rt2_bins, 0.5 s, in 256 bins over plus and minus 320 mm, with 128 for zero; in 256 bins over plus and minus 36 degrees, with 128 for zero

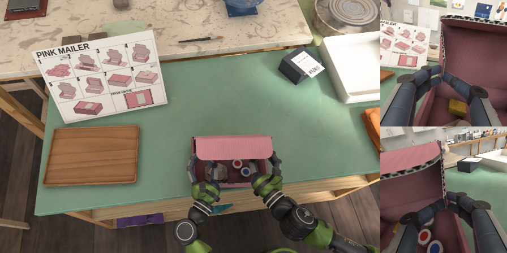R 559 -61 992, 84 -47 -27, -50 -86 -8, 0, tips 0 -3 143, 12 12 146, -12 14 145. L 637 125 991, 95 -31 5, -31 -95 6, 0, tips 0 5 144, 12 -11 146, -12 -11 146. Base. Camera 372 261 1828, 41 -16 -90, -42 -91 -3

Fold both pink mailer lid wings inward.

0 131 123 122 131 132 131 255 128 128 128 128 128 128 128 128 128 129 126 121 130 136 127 255 128 128 128 128 128 128 128 128 128 128 128 128
